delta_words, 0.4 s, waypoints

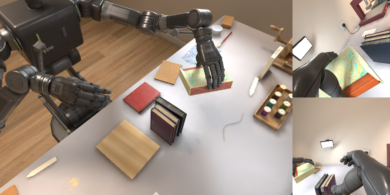R -142 483 397, 80 52 29, 55 -46 -70, 72, tips 15 4 125, 21 91 126, 4 92 125, -12 93 122, -28 94 107. L 225 589 542, 14 96 -24, -15 26 95, 96, tips 15 20 119, 21 -117 117, 4 -114 121, -12 -114 117, -28 -108 99. Camera 1608, 0 80 61, 100 0 0

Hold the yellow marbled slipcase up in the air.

R right 25 up 5 away 15 tipnear 15 ccw 4 tipright 9 open 4t500497500i500501500m500502500r500500500l500500500 L left 10 up 90 tipnear 1t498468506i500520506m500512502r501509503l500499500
